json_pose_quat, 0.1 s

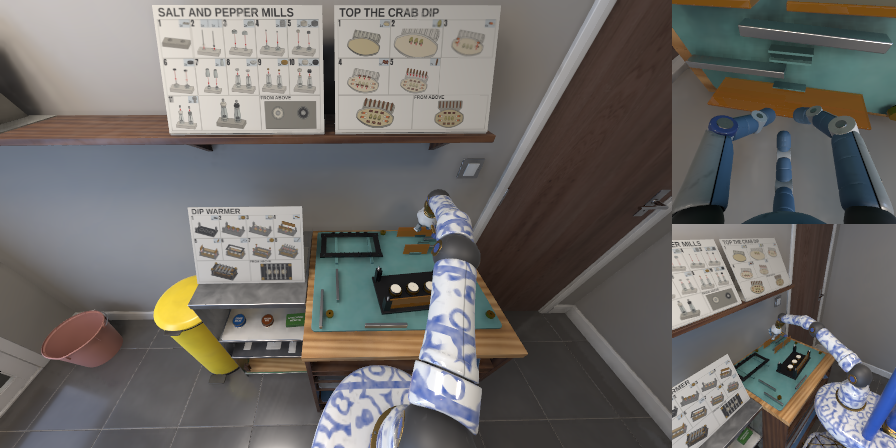R 783 -259 89, 45 -16 -88, 45 89 7, 25, tips 0 -20 147, 18 10 147, -18 10 146. Base. Camera 25 149 755, 76 -1 -65, -2 -100 0
{"arm": {"position": [0.783, -0.259, 0.089], "rotation": [0.247, 0.231, 0.941, -0.025], "gripper": 0.025, "thumb": [0.000, -0.020, 0.147], "index": [0.018, 0.010, 0.147], "middle": [-0.018, 0.010, 0.146]}, "base": [0.000, 0.000, 0.000]}

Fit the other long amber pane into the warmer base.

{"arm": {"position": [0.790, -0.261, 0.082], "rotation": [0.255, 0.229, 0.939, -0.026], "thumb": [0.000, -0.020, 0.146], "index": [0.018, 0.011, 0.147]}}
